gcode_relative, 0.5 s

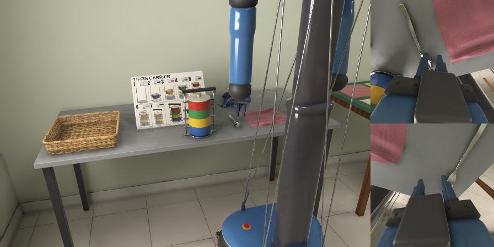R 290 -284 49, 0 0 -100, 56 -83 0, 44. L 331 104 57, 0 0 -100, -55 -83 0, 22. Base. Camera -1108 702 715, 89 -17 -42, -21 -98 -4

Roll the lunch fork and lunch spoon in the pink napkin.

T1 G91 G1 X3.9 Y-35.2 Z-3.7 A0.2 B0.1 C-18.3 S44.2
T2 G91 G1 X15.7 Y19.8 Z-2.1 A0.2 B0.0 C19.3 S21.3
